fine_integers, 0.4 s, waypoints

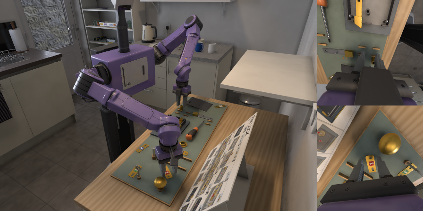R 610 -278 43, 0 0 -100, -47 -88 0, 39. L 365 130 78, 1 -1 -100, -99 -15 0, 30. Base. Camera 984 -720 679, -59 63 -50, 74 67 -3
60971,-27831,4261,30450,-7617,13,3916,36451,12980,7830,23771,-20505,135,3020,0,0,0

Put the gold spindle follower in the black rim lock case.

60985,-27858,4235,30447,-7616,23,3916,33634,16772,6683,23563,-20788,-38,3020,9,1,0
